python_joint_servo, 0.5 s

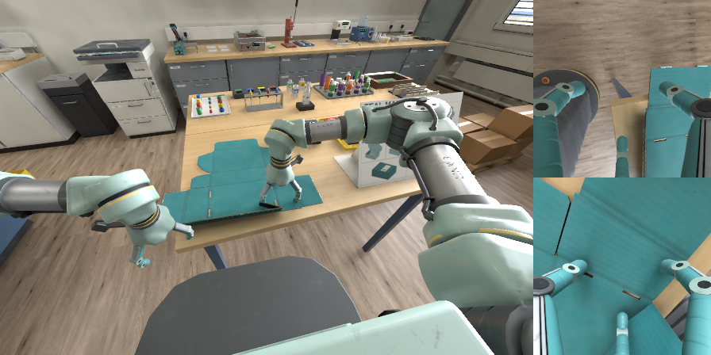R joints 96 31 -107 103 -114 89 46, 482 -131 16, 0 0 -100, -100 2 0, 106, tips 0 -60 146, 54 33 146, -51 30 146. L joints 95 45 -101 140 -140 115 87, 368 217 53, 18 17 -97, 86 46 24, 110, tips 0 63 146, 54 -32 147, -55 -31 147. Torso joints 325. Base. Head -11 46. Camera 102 -14 512, 68 -14 -72, -19 -98 0
right.servo_j([1.673, 0.535, -1.871, 1.805, -1.997, 1.557, 0.810])
right.gripper.move(0.106)
right.move_thumb(0.000, -0.060, 0.146)
right.move_index(0.054, 0.033, 0.146)
right.move_middle(-0.051, 0.030, 0.146)
left.servo_j([1.666, 0.780, -1.761, 2.450, -2.450, 2.000, 1.512])
left.gripper.move(0.110)
left.move_thumb(0.000, 0.063, 0.146)
left.move_index(0.054, -0.032, 0.147)
left.move_middle(-0.055, -0.031, 0.147)
torso.move(0.325)
base.move(0.000, 0.000, 0.000)
head.move(-0.195, 0.799)

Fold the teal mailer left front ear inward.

right.servo_j([1.651, 0.536, -1.880, 1.804, -2.014, 1.537, 0.819])
right.gripper.move(0.105)
right.move_thumb(0.000, -0.061, 0.146)
right.move_index(0.052, 0.030, 0.147)
right.move_middle(-0.052, 0.030, 0.147)
left.servo_j([1.610, 0.775, -1.801, 2.413, -2.537, 1.956, 1.517])
left.move_thumb(0.000, 0.062, 0.146)
left.move_index(0.055, -0.032, 0.147)
left.move_middle(-0.055, -0.032, 0.147)
base.move(0.000, 0.000, -0.001)
